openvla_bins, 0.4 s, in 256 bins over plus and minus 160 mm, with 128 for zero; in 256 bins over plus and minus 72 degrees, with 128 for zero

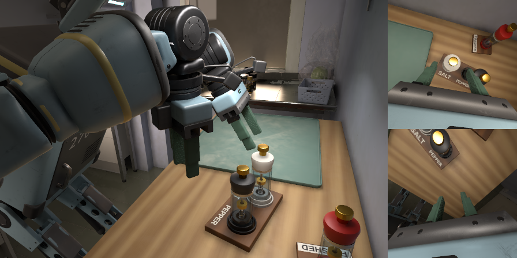R -14 58 442, 5 91 41, 48 33 -81, 39. L 134 17 591, 51 84 17, -38 40 -84, 70. Base. Camera 1272, -5 -91 -41

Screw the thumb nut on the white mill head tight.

135 126 133 128 129 128 91 113 118 132 126 135 127 162 128 128 128
